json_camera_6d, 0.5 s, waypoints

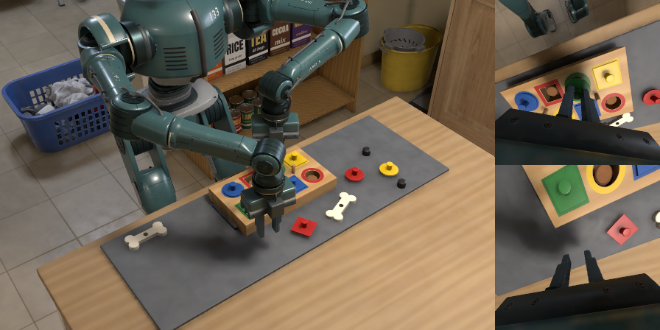R 46 141 1371, 2 76 65, 90 -29 31, 27. L 68 -20 1541, 2 76 65, 100 -4 2, 15. Base. Camera 1073, -2 -76 -65
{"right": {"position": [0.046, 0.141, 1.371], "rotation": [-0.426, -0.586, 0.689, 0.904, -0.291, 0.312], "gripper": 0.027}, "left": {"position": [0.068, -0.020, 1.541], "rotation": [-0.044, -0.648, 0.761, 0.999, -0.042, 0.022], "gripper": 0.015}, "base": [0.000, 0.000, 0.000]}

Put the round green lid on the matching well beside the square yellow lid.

{"right": {"position": [0.046, 0.141, 1.371], "rotation": [-0.427, -0.587, 0.688, 0.904, -0.291, 0.312], "gripper": 0.027}, "left": {"position": [0.068, -0.005, 1.555], "rotation": [-0.043, -0.647, 0.761, 0.999, -0.041, 0.021], "gripper": 0.007}, "base": [0.000, 0.000, 0.000]}
